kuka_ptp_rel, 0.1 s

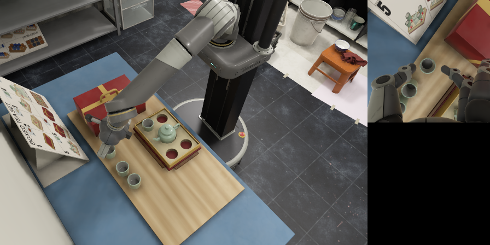R joints -41 53 -34 81 -3 56 139, 711 133 924, 15 -27 -95, -80 -60 4, 61, tips 0 -43 176, 30 123 159, 0 41 178, -30 125 157. Torso joints 785. Camera 890 738 1909, -40 -43 -81, -80 59 8

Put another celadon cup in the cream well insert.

PTP_REL {A1 0.08, A2 0.28, A3 0.09, A4 -0.07, A5 0.16, A6 -0.23, A7 0.08}
GRIP(61.8)
